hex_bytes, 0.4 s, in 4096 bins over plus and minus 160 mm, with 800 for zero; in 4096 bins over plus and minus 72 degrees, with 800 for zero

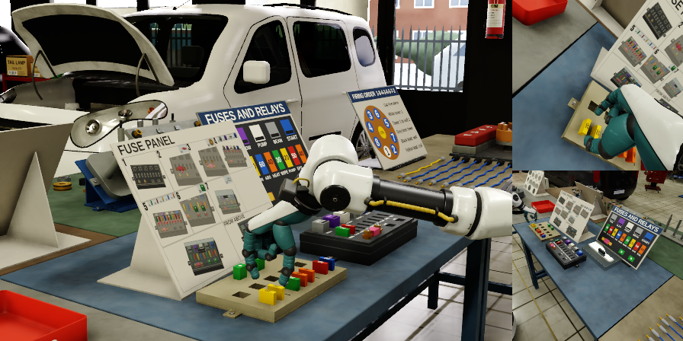R 24 387 1101, 0 100 0, -83 0 56, 24, tips 15 20 124, 15 74 125, 6 43 74, -10 40 66, -21 39 60. Base. Camera 457, 0 19 98, 100 -1 0

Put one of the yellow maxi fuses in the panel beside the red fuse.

8058018C5800800800BF8800800800800800800800800800800800800800800800800800800
